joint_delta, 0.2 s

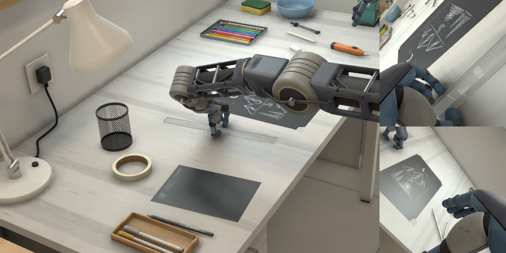R joints 15 3 -19 136 67 22 -94, 548 -286 242, 0 0 -100, 100 0 0, 81, tips 13 -10 103, 18 89 104, 3 90 105, -11 90 102. L joints -1 87 16 26 23 68 -88, 849 -31 -3, -11 -1 -99, -12 99 0, 15, tips 14 -19 90, 15 -56 92, 5 -37 56, -8 -34 51. Torso joints 499. Camera 126 1160 876, 48 -70 -52, -85 -53 -7

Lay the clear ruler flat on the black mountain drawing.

R500499500500497500503500 L503489501521500494498486t500494498i501511496m500500499r500500498
